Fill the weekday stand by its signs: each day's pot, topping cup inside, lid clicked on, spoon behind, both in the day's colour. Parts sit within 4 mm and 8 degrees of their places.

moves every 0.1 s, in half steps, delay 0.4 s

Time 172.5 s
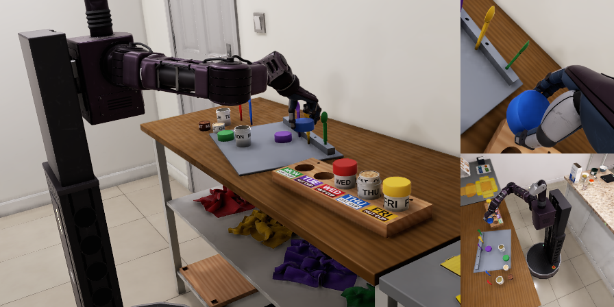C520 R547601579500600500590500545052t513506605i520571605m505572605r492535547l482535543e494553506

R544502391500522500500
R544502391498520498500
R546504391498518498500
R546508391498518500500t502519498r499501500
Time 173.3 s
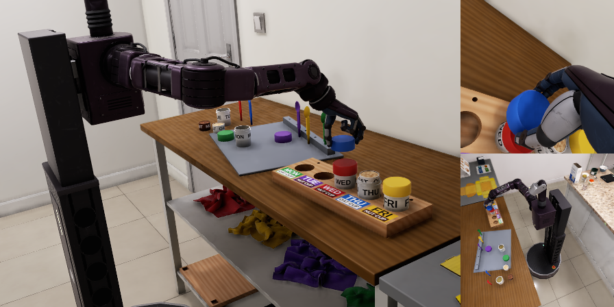C520 R565602535500600500599500516052t513506605i520571605m505572605r492535547l482535543e485551497

R507526481
hold
hold
hold
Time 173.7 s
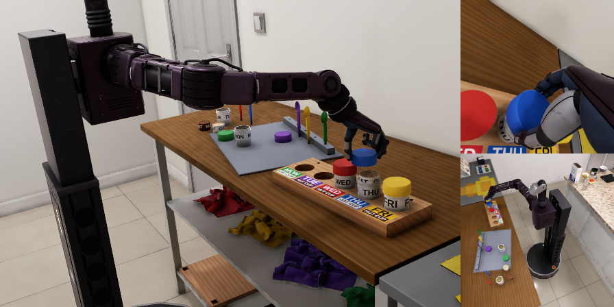C520 R572606518500600499600500509052t514506605i520571605m505571605r491536547l482535543e486552497

hold
hold
R497498504
hold
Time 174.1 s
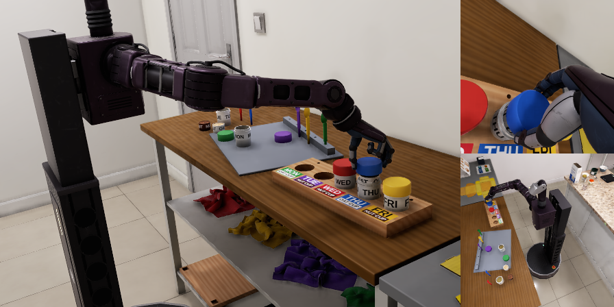C520 R573609516500600499600500509052t514506605i520571605m505571605r491536547l482535543e486552498

R497500504
hold
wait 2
Rt501524497i498488499m500489498
R500510502t502535492i498482498m500483496
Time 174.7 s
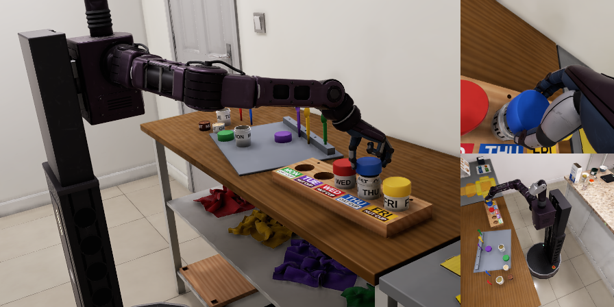C520 R573609517501600499600500509052t514506605i520571605m505571605r491536547l482535543e486552498

R502522502t502537491i498481498m500482496
R502532502t502537490i498480497
R499534504
R498534502
R496534501498500502500
R498538500
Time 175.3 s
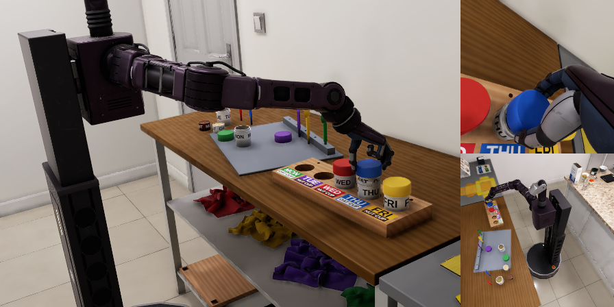C520 R573612517500600499600500509051t514507605i520571605m505571605r491536547l482535543e487553499

hold
R500524500
hold
R498524500499500504500
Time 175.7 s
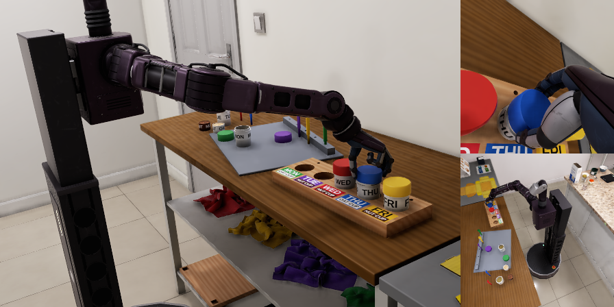C520 R573617517501600499600499509051t512507604i519570605m505571605r491536547l482535543e488555500

hold
hold
R500516500t501520498i500491500m500491499
R500510500t501500500i500499500m500499500
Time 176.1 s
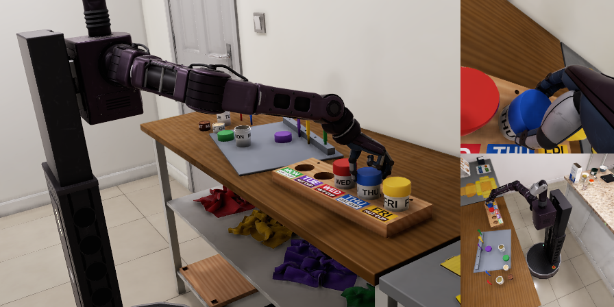C520 R573617517502600499600498509051t512506604i519570605m505570604r491536547l482535543e488555500

R500506502t500498500i500502500m500502500
R498498502t500497500i499504500m500504500
R497482504t499491499i499510500m500511500r500500501l500500501
R495468505t500489499i500511500m500511500r500499504l501497503
R487460520t500494500i500507500m500506501r500499503l500499503
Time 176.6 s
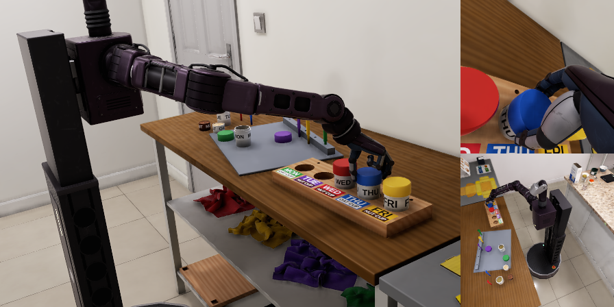C520 R573617517501600499600499509054t513504604i520571605m505571604r491536547l482535543e488555500

R477456537500498500500t500500501r500499505l501498503
R462462567500492500500r500500503l500499504
R449474590500486500500i500499500r500501503
R440484607500482500500t500501500r500500502l500500502
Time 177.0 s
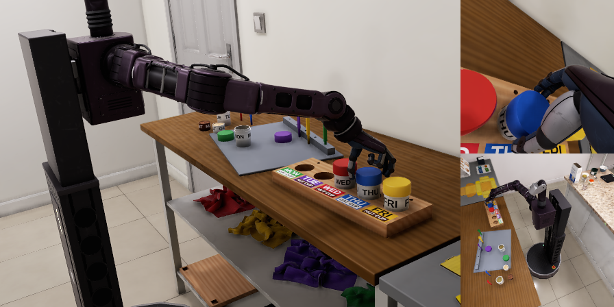C520 R573614517500600499600500509075t513494603i519582605m505582605r491535550l482534545e486553498

R438490608500482500500t500501500l501500501
R438494606500480502500
R438496606502478502500r500499501
R438498608502476502500
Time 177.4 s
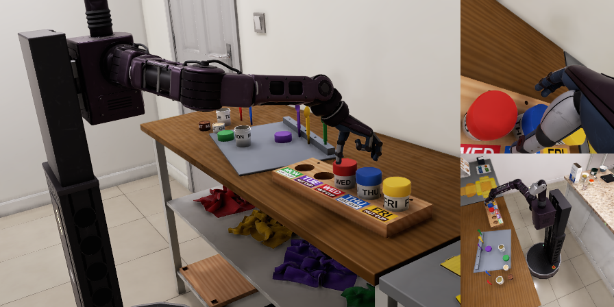C520 R565607531501600499599500515073t512496604i519582605m505582606r491535554l482532549e484551496

R438498608502474500500
R438500608500472500500
R438500606500472500500
R440500607500472502500e536510533
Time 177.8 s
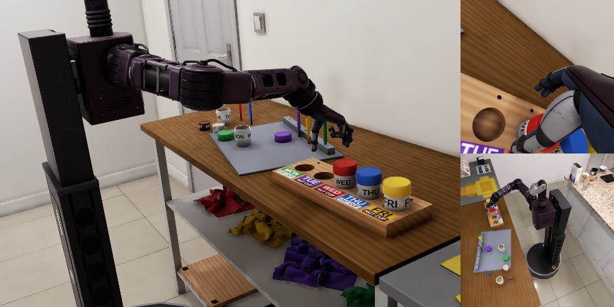C520 R553606552500600499596500529072t513497604i519582605m505582606r491534555l482532550e485552497

R440498609502474502500
R440498609502472500500
R438500606502472500500
R436502606500472500500
